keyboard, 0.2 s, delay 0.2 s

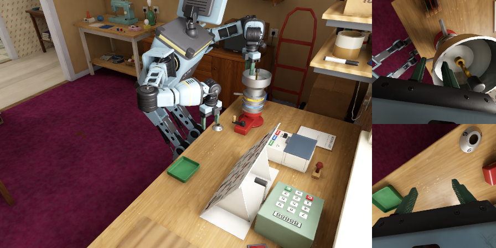R 99 796 1115, -1 100 0, 78 1 62, 80. L 337 634 1389, 0 100 0, 35 0 -94, 36. Base. Camera 1687, -2 58 81, 100 3 0

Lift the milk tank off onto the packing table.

L> x36
